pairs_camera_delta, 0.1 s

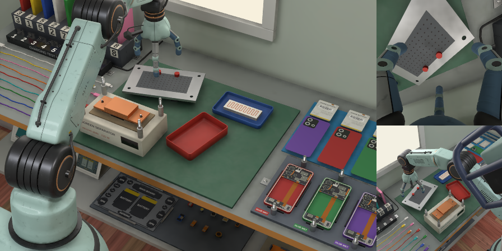R -95 -207 1931, 2 74 67, 1 -67 74, 129, tips 0 -72 147, 63 36 147, -63 37 148. Base. Camera 1222, -2 -75 -66

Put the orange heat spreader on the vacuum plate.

position x=-7 y=-7 z=-31 rotation rx=+0.0 ry=+1.5 rz=+1.3 grip=-13 thumb thumb_x=+0 thumb_y=+7 thumb_z=-1 index index_x=-9 index_y=-5 index_z=-1 middle middle_x=+8 middle_y=-5 middle_z=-1 | base forward=+0 left=+0 turn_left=+0.0
